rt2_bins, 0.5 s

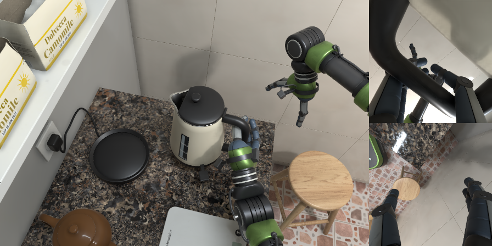R 672 -222 71, 18 0 -98, 98 0 18, 126, tips 0 -75 146, 12 74 147, -12 74 147. L 639 -13 174, 72 -69 -12, 52 41 75, 4, tips 0 9 143, 12 -15 145, -12 -10 145. Camera 351 380 869, 45 -30 -84, -53 -85 3

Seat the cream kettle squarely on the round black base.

0 128 128 128 128 128 128 0 128 128 128 128 128 128 128 128 128 163 190 127 134 125 133 242 128 128 128 128 127 129 128 128 128
